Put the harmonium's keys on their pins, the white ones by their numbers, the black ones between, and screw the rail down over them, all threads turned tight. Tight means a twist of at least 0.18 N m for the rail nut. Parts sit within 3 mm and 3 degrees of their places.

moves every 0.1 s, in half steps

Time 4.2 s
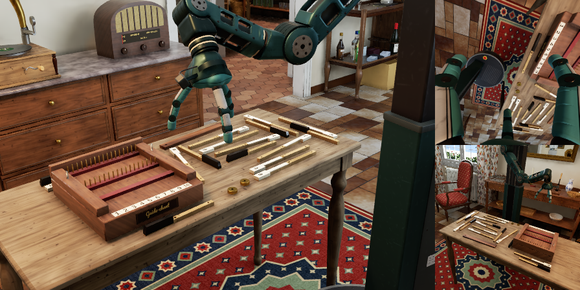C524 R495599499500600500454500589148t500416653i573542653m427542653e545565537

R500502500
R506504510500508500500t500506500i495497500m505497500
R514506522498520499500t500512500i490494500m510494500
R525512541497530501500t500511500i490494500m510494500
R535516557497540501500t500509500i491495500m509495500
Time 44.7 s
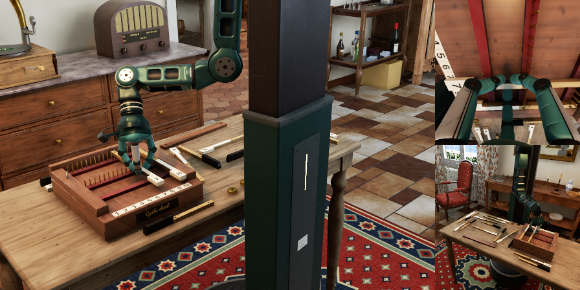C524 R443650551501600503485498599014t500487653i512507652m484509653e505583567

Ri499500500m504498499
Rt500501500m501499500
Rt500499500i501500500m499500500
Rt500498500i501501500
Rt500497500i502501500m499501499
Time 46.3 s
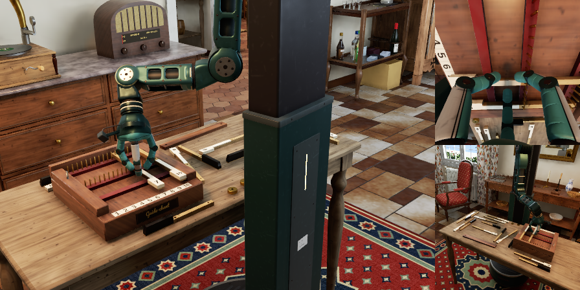C524 R443650551501600503485498599030t500477653i520512652m479512653e505583567

R501478503
R504464511500504500500
R507454523499510502500
R518462555497522501500
R529476587496532498500
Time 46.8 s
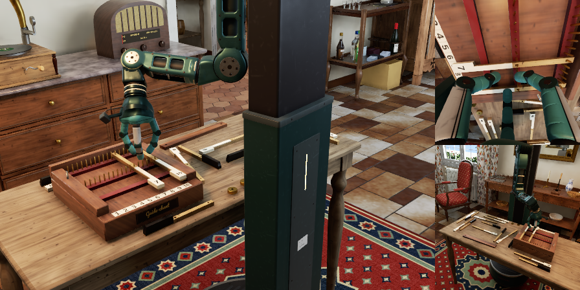C524 R445640559500600501496499600030t500477653i520512652m479512653e509583566

R535488606498538499500
R536498613501538498500
R543508614505532498500
R548520612507526499500
R555538607511516501500
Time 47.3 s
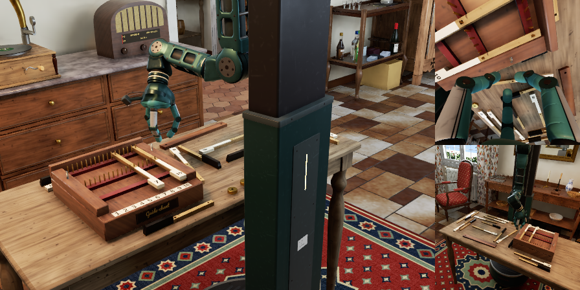C524 R457641588501600502525498597030t500477653i520512652m479512653e512583563

R561554598513504500500
R569562587516488499500
R574562576517474502500
R580556563517462502500
R583548553518452500500
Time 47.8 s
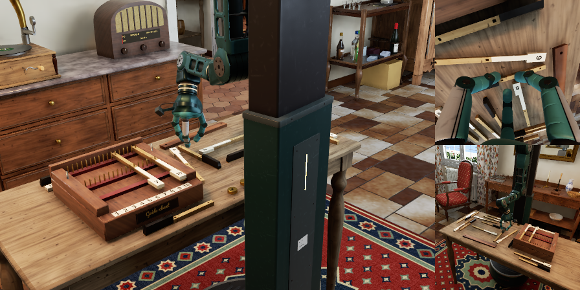C524 R474654607498599513511487599030t500477653i520512652m479512653e510583561

R586538544514444498500
R587526536509440495500
R589516523503438493500
R591508513498436490500
R592506502492436489500
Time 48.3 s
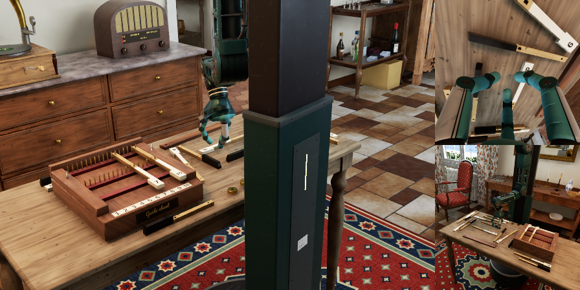C524 R500659615492599515454483587030t500477653i520512652m479512653e509583559

R592506493486438487500
R593506487486440489500
R592506484486440491500
R591506477487438494500
R590504470490436497500
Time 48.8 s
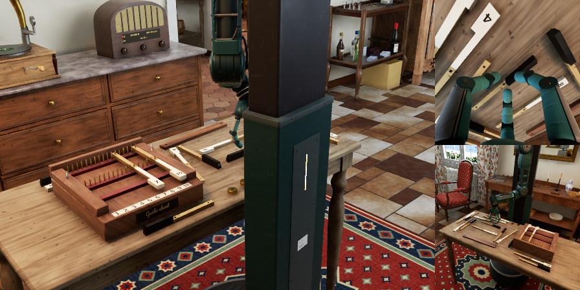C524 R524660610493600499414495551030t500477653i520512652m479512653e507583558

R586504464494436499500
R584504456496436500500
R574504449501438498500
R562504441504442495500
R547506440507452495500
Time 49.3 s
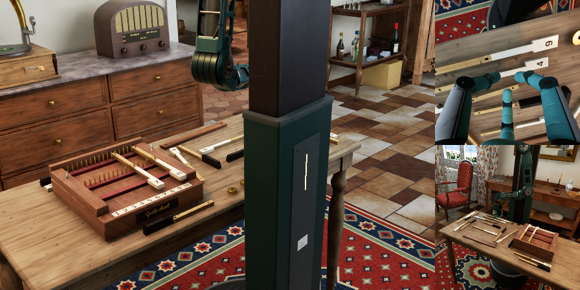C524 R542660597494600495400494500030t500477653i520512652m479512653e497580548

R536506444508464493500
R524508456509474491500
R516508468506482492500
R511506483504490495500
R505504494
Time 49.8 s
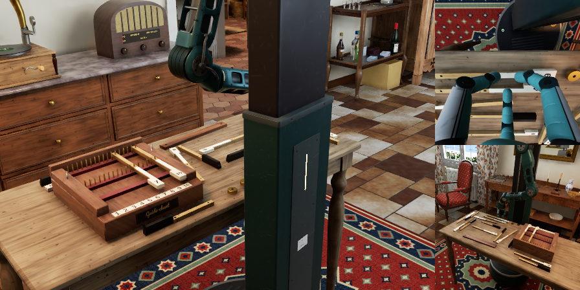C524 R547661588500600501402500483030t500477653i520512652m479512653e483578547

hold
hold
R500518500498500499500
R502532501499500497500
R504538502
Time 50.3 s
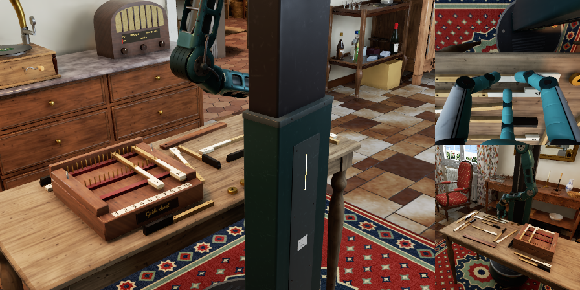C524 R548664588500600500402500483030t500477653i520512652m479512653e484578548

R502534501
R500526500
R500518500
R500510500
R500506500
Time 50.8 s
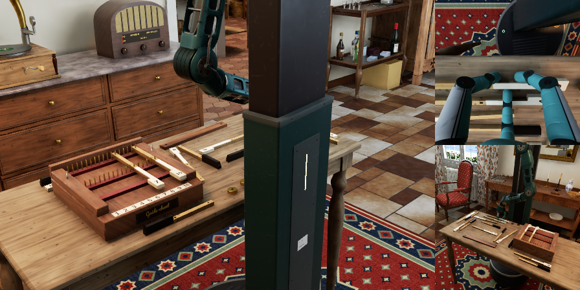C524 R548670588501600500402501483030t500477653i520512652m479512653e486579550

hold
hold
Rt500504500i498499500m503498500
Rt500506500i496498500m505497500
Rt500506500m505497500
Rt500506500i496498500m505497500
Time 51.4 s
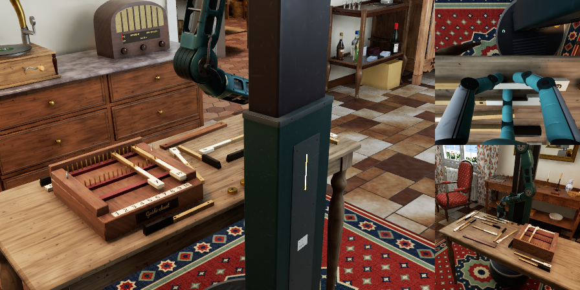C524 R548670588501600500402501483021t500483653i517510652m483510653e486579550

Rt500506499i496498500m505497499
Rt500500499i496498500m501499499
Ri496497500
Ri495497500
Ri495497499
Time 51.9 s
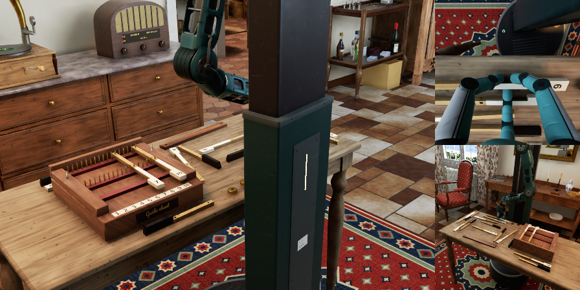C524 R548670588501600500402501483018t500483652i513507653m483510653e486579550

Ri494497499
Ri494497499
Ri494497499
Rt500501500i497498498m504497498
hold
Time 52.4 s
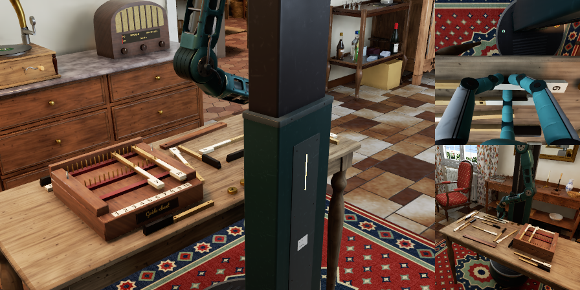C524 R548670588501600500402501483015t500484652i510506653m482510653e486579550

hold
hold
hold
R500498500
R500490500
R500480500
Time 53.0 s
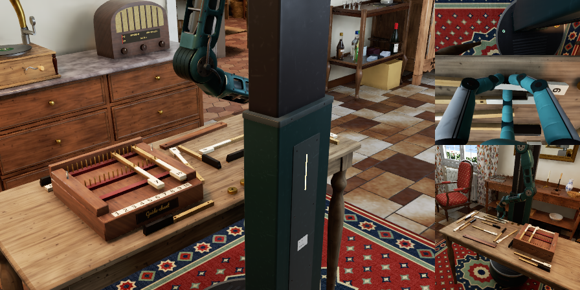C524 R548669588501600500402501483015t500484652i510506653m483510653e486579549

R500470500
R497462501
R498460499
R500466500
R500478500
